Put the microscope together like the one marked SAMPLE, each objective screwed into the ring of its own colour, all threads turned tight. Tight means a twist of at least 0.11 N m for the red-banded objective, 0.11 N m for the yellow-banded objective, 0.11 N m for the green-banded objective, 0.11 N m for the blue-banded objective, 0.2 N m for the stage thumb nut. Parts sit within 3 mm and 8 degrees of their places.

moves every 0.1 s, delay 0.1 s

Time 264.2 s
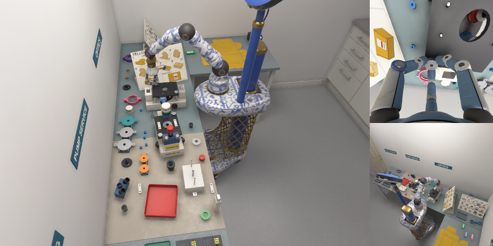C548 R442784598499600500457500410020t500483646i515509646m484510646e503673573

R499499500500558500500e496506482
R499499500500558500500
R500499501500558500500
R500499501500559500500e496507482
R500499501500558500500
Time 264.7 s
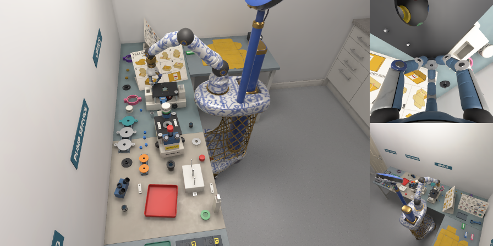C548 R442784598499600500400499497020t500483646i516509646m484510646e501677564

R500499501500558500500
R500499501500558500500e495510482
R500499501500558500500
R500499501500559500500
R500499501500559500500
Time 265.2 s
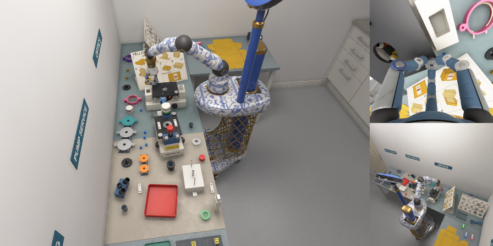C548 R442784598499600499441500581020t500483646i516509646m484510646e499681556

R500499501500558500500e495514482
R501499501501558500500t500523487m526483481
R501499501501558500500
R501499501500559500500
R501499501500558500500e495517486
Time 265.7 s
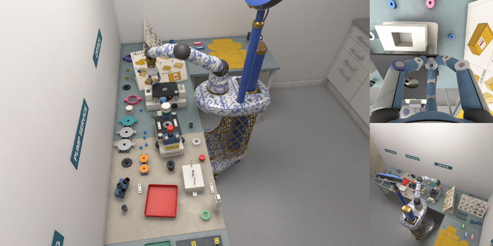C548 R442785598499600500555501584020t500483646i515509646m484509646e496689546

R501499501500558500500
R501499501500558500500
R501499501500559500500e495516489
R501499500500558499500
R501499500500558500500
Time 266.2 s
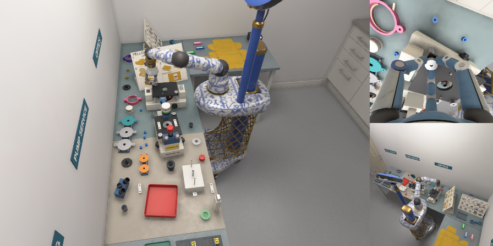C548 R442785598499600500600501502020t500483646i515509646m483509646e494696540

R501499500500559500500e496516491
R501499500500545500500t500512495i485491492m514491493
R500499500500522500500t500499500i500499500m501500500
Ri501500500m499500500
Rt500499500i501501500m499500500
